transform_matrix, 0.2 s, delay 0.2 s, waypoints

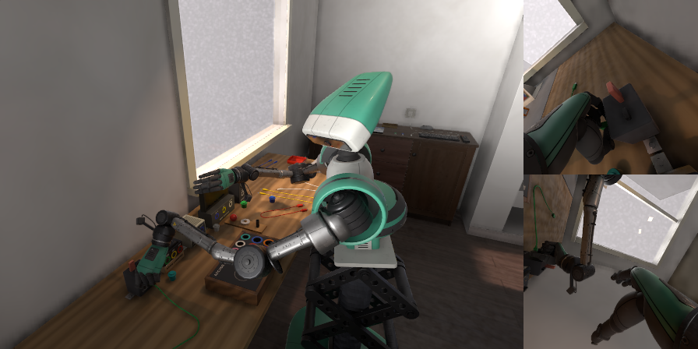R 565 64 278, 90 40 -13, -34 87 35, 96, tips 15 -12 123, 21 106 124, 4 106 125, -13 107 122, -28 104 102. L 653 304 36, 5 -2 -100, -12 -99 1, 2, tips 10 -36 105, 18 -60 109, 6 -45 63, -10 -43 56, -22 -42 51. Base. Camera 129 903 746, 22 -89 -41, -97 -24 0
right matrix: -0.258 -0.339 0.905 0.565 0.269 0.874 0.405 0.064 -0.928 0.348 -0.135 0.278; gripper: 0.096; thumb: 0.015 -0.012 0.123; index: 0.021 0.106 0.124; middle: 0.004 0.106 0.125; ring: -0.013 0.107 0.122; little: -0.028 0.104 0.102
left matrix: 0.992 -0.117 0.055 0.653 -0.116 -0.993 -0.017 0.304 0.056 0.010 -0.998 0.036; gripper: 0.002; thumb: 0.010 -0.036 0.105; index: 0.018 -0.060 0.109; middle: 0.006 -0.045 0.063; ring: -0.010 -0.043 0.056; little: -0.022 -0.042 0.051
base: 0.000 0.000 0.000

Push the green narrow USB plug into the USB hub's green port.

right matrix: -0.269 -0.332 0.904 0.565 0.261 0.878 0.401 0.064 -0.927 0.344 -0.149 0.278
left matrix: 0.992 -0.116 0.053 0.649 -0.116 -0.993 -0.016 0.306 0.055 0.010 -0.998 0.036; gripper: 0.008; thumb: 0.011 -0.031 0.104; index: 0.018 -0.063 0.108; ring: -0.011 -0.043 0.057
base: 0.000 0.000 0.001
